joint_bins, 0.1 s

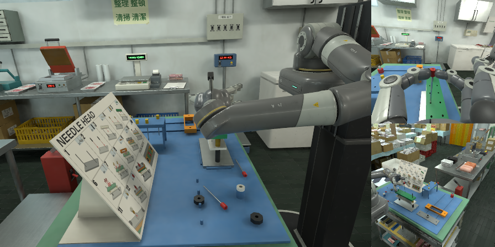R joints -92 104 -79 99 -132 -102 39, 453 69 248, -8 -100 -3, -100 8 1, 7, tips 0 -17 157, 30 99 175, 0 13 160, -30 99 175. Torso joints 885. Base. Camera 541 902 458, 1 -94 -35, -100 0 -3

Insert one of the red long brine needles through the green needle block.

128 128 129 128 128 128 128 0 128 128 128 128 128 128 128 128 128 128 128 128 128 128 128 128
